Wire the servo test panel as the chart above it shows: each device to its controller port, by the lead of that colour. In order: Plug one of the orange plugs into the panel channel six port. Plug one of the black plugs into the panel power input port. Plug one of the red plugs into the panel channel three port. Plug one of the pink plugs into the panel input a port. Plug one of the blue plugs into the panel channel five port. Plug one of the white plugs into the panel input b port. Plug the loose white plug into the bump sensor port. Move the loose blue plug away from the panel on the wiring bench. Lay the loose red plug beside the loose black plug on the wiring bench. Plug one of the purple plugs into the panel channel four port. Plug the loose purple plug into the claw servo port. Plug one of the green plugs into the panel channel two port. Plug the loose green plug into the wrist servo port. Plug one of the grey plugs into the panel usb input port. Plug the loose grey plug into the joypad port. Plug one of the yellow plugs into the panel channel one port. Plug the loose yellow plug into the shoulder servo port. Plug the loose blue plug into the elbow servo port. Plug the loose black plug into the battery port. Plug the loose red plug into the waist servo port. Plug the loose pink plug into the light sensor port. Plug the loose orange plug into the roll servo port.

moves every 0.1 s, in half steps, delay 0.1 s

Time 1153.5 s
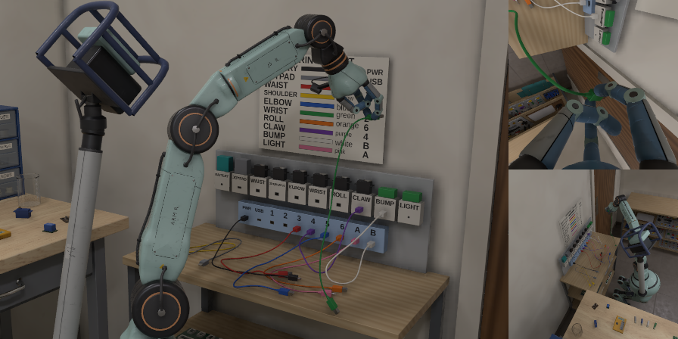C513 R570548610562574527567433530020t500528600i513502642m487502642e470557569

R506428505510502479500
R505438504507502482500
R503454503506500487500
R503470503505500491500
R502484501
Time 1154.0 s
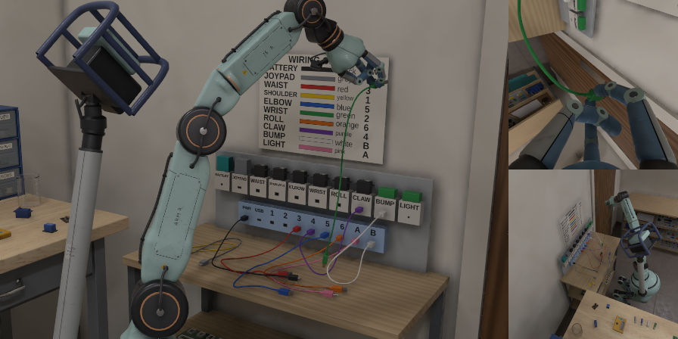C513 R572533611571563532557422525020t500528600i513502642m487502642e474558569

hold
hold
hold
hold
hold
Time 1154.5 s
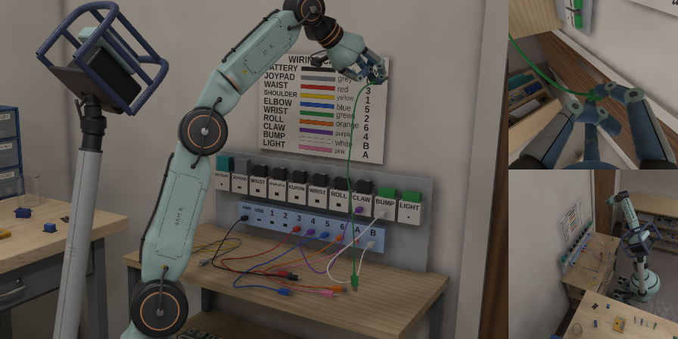C513 R572532611572562532557422525020t500528600i513502642m487502642e474558569

hold
hold
hold
hold
hold
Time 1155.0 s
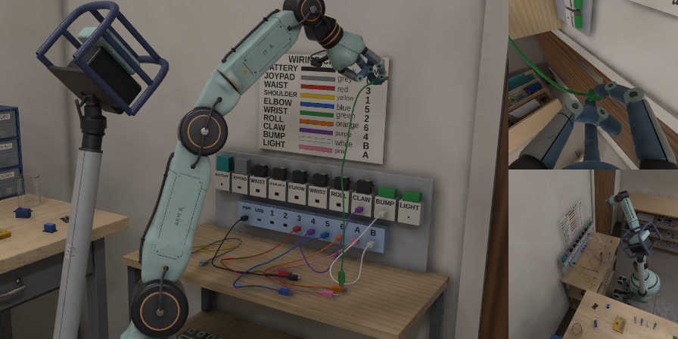C513 R572532611572562532557422525020t500528600i513502642m487502642e474558569

hold
hold
hold
hold
hold
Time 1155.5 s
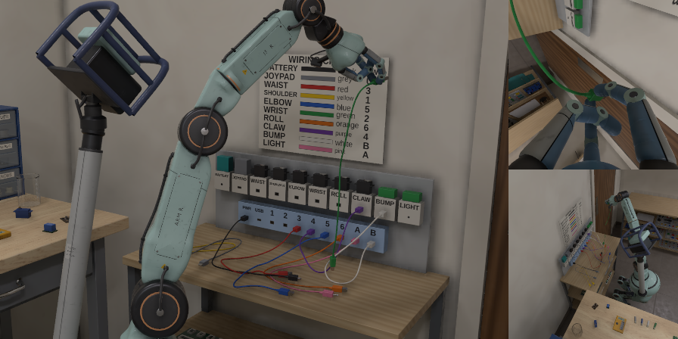C513 R572532611572562532557422525020t500528600i513502642m487502642e474558569

hold
hold
hold
hold
hold
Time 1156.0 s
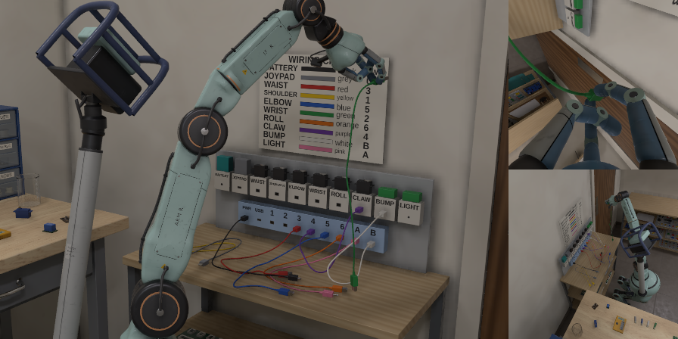C513 R572532611572562532557422525020t500528600i513502642m487502642e474558569

hold
hold
hold
hold
hold
